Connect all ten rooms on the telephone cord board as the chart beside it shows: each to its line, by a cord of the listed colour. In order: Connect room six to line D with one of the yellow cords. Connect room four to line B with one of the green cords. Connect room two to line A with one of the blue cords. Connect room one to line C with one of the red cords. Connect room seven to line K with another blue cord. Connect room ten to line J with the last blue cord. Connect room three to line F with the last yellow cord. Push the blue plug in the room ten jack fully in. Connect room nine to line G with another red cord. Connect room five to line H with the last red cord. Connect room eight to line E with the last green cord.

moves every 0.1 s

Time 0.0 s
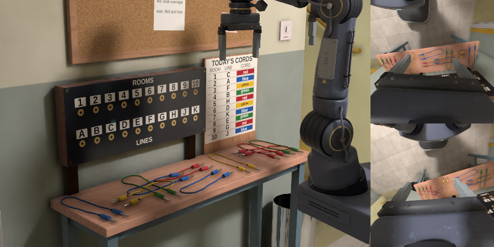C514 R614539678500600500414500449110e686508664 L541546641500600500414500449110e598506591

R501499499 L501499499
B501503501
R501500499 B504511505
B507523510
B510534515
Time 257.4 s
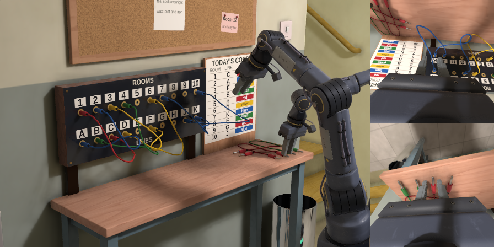C514 R601653749484597520421500439025e686574737 L547583704461580546425501433027e604571615

hold
hold
hold
hold
R500500499
hold
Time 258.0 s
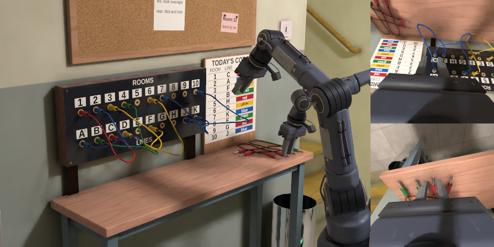C514 R601654749484597520421500439025e685574737 L547583704461580546425501433027e604570616

R500500500
hold
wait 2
L493496505501499502496
L483493513503499503500
L473491521505499505500
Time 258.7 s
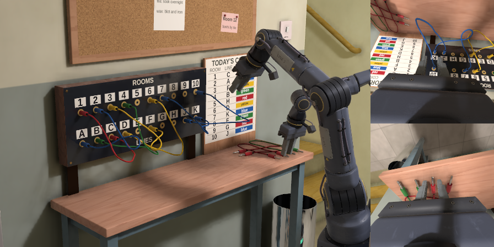C514 R601654749484597520421500439025e685574737 L543581707459578547426501433023e604570619

L466488526506498507500
L465487528507498508500
L465489528507499508500
L470495525506499506500
L475503522504499504500
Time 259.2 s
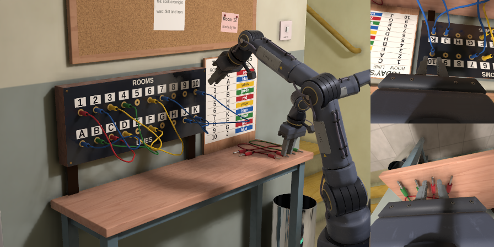C514 R601654749484597521421500439025e685574737 L524577722449567554428500431023e601569635

L480510518
L484515516501500501500
L490516511
L494515507
L497511503
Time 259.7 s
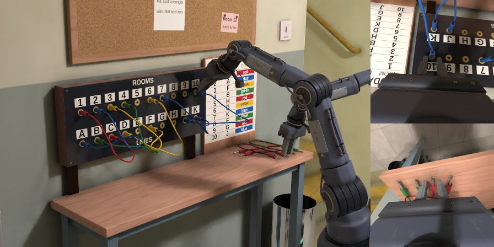C514 R601654749484597520421500439025e685574737 L516584730447565555428500431023e597571642

L499508501
L501504500
hold
hold
hold
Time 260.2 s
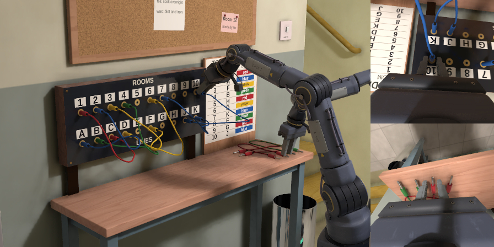C514 R601654749484597520421500439025e685574737 L516587730447565555428500431023e597571642

L500505500
L499510502500500500478
L500507501
L501502500
hold
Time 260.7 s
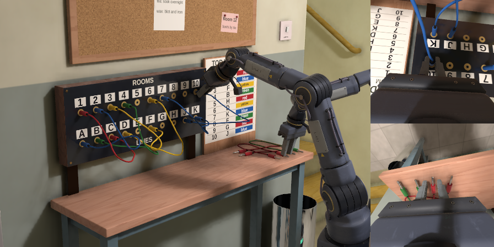C514 R601654749484597520421500439025e685574737 L515590731447565555428500431013e597571642

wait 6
L501498500
hold
hold
L497499504
L493499509
L489499512
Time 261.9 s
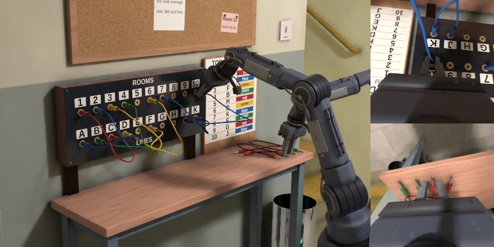C514 R601654749484597521421500439025e685574737 L514590732448566554428500431013e596572644

L489499512
L491499510
hold
L492499509
hold
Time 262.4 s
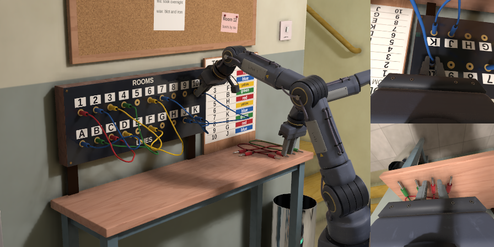C514 R601653748484596521421500439025e685574737 L513590733449567554428500431013e595573647

L493499508
R499505501500499500500 L497499504501500502500
R499509501500498500475 L501499500500500501513
R500507501 L502499500
L502499500501500500500
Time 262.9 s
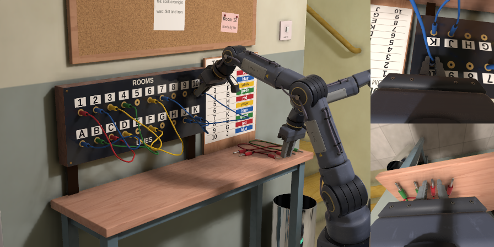C514 R601656749484597520422500437017e685575738 L513590733448567553428500431013e595572646

hold
hold
hold
R500497500 L501497499
R496491505 L503491497
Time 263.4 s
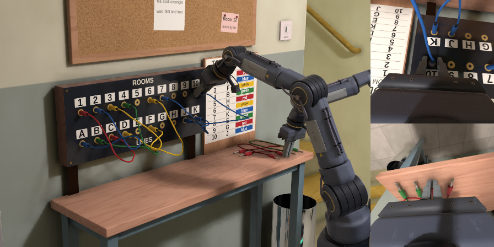C514 R601656749483597520422500437005e685575738 L513590733448566554428500431026e595572646

R491485511500499500500 L506483495
R485489517 L509473493
R482497522500498500500 L513468492499499500500
R481502524 L522471492498497499500
R483502522 L531477493498494497500e515496504
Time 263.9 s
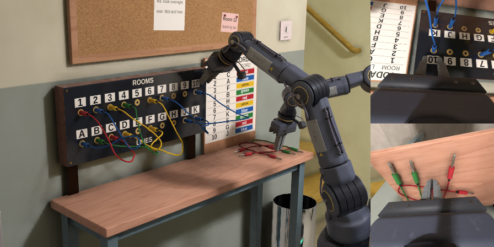C514 R592652759484597519424500435005e678578741 L519577729448568552429500429026e597572646

R490501513501499501500 L540483495498491496500
R497500505 L546488497497490496500
L547490497496490496500
R501499499500500500500 L546491497496489496500
L537493498497491496500
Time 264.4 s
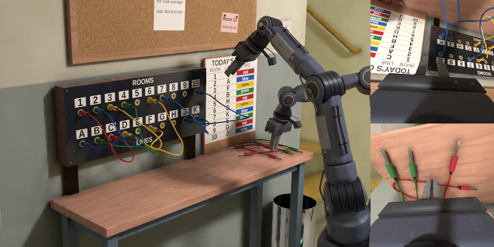C514 R590653763483597520424500435005e676579743 L543570727445574538443500418026e608569648

L528495498497494497500
L515498499
L505499499
hold
hold
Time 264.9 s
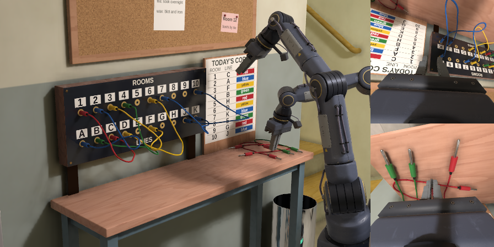C514 R590653763483597520424500435005e676579743 L550568727445576533448500415026e611569650

hold
hold
R501503498
R502507496500500500520
hold
hold
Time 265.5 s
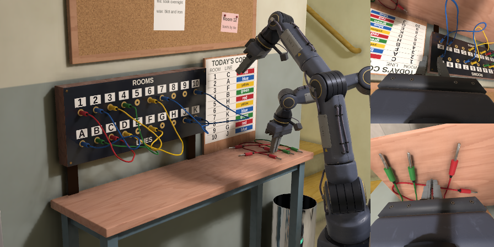C514 R590655762483597520424500435005e676579743 L550568727445576533448500415026e611569650

hold
hold
hold
R500497500
R500484500
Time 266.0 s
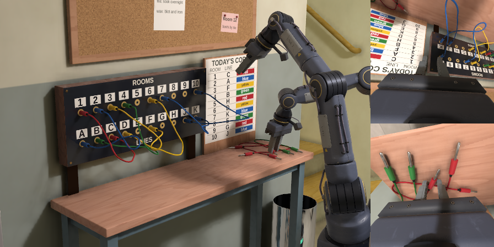C514 R590654762483597520424500435025e676579743 L550568727445576533448500415026e611569650

R500470500
R499464501
R497466502
R498479502
R500493500
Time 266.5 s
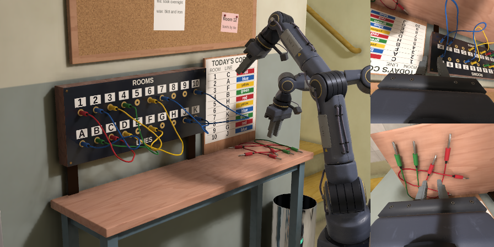C514 R589639763483597519424500435025e677578741 L550568727445576533448500415026e611569650

hold
hold
R518500495500503500500 L512500483499507498500
R536499490500507500500 L524500467497514496500
R543497487500508500500 L529498460497517495500
R538499489500507500500 L526500465497516495500
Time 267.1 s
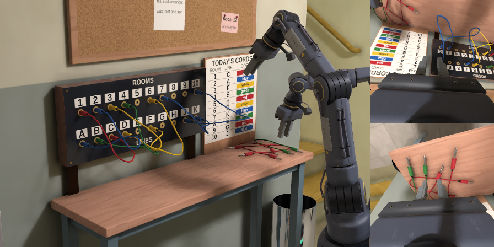C514 R601639759484597521419500441025e688574737 L559568715455580540434500425026e610567634

R523501493500505500500 L515501479498509497500
R508500497 L506500493
R501500500 L501500500
hold
R501501499 L501499499500500500500
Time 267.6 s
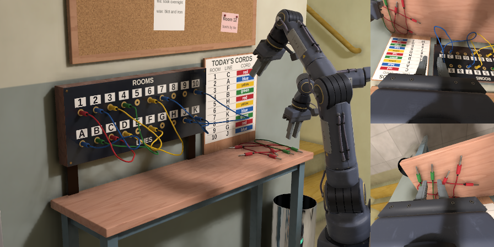C514 R607639758485597522417500445025e693573735 L562569710460582541428500430026e608568628

R501513498500501500500
R502527497500502499500 L501500499
R502531497500502499500
R502526497500502500500
R501521498
